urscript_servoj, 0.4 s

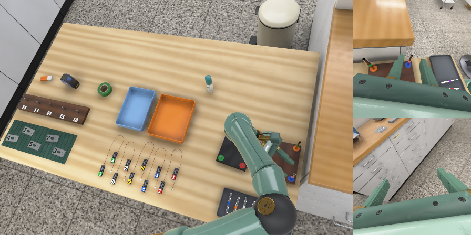R joints 15 67 47 142 -134 100 1, 471 -372 234, 85 14 -50, 13 -99 -6, 110. L joints 132 -8 116 106 -22 -143 89, 551 341 108, 45 -68 -58, -83 -55 0, 36. Torso joints 158. Camera 331 192 1042, -3 44 -90, 91 -35 -21
servoj([0.2576, 1.1657, 0.8193, 2.4807, -2.3438, 1.7422, 0.0240]) # right
rq_move(0) # right
servoj([2.2963, -0.1473, 2.0192, 1.8581, -0.3894, -2.4878, 1.5566]) # left
rq_move(172) # left
set_torso([0.158])

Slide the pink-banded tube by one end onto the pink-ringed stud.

servoj([0.2581, 1.1663, 0.8195, 2.4817, -2.3436, 1.7428, 0.0249]) # right
servoj([2.2443, -0.1861, 2.0528, 1.8505, -0.3525, -2.4343, 1.5311]) # left
rq_move(186) # left
